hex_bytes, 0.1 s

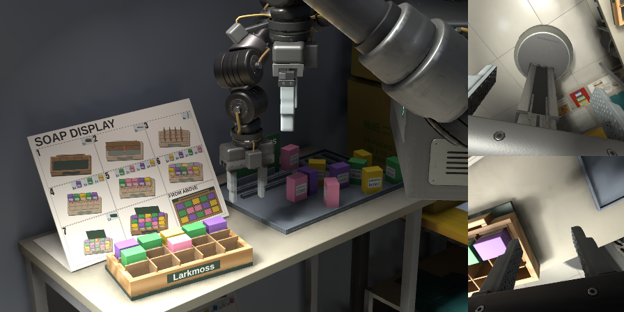R 15 705 1576, -1 100 0, 92 1 40, 58. L 82 393 1201, 0 100 0, 11 0 99, 110. Base. Camera 821, -1 36 93, 100 2 0

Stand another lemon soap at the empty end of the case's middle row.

863962809800800800787800800800800800800000800800800
